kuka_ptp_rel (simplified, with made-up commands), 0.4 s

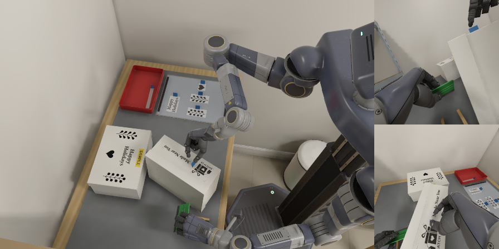R joints 37 87 -93 122 48 -95 153, 460 -103 239, 34 42 -84, 55 -81 -19, 8, tips 15 30 125, 16 63 125, 7 44 74, -10 40 66, -21 39 60. L joints -2 3 4 90 68 -45 -58, 526 57 93, 39 -53 -76, -71 35 -61, 1, tips 16 -39 124, 21 -54 126, 5 -55 125, -12 -53 120, -28 -51 109. Torso joints 675. Base. Camera 587 380 1209, -12 -53 -84, -98 21 1

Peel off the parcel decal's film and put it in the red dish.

R: PTP_REL {A1 -0.60, A2 -0.03, A3 0.17, A4 -0.19, A5 0.10, A6 -0.17, A7 -0.07}
R: GRIP(7.6)
L: PTP_REL {A1 0.03, A2 0.01, A3 0.03, A4 -0.02, A5 0.05, A6 -0.04, A7 -0.05}
L: GRIP(0.0)
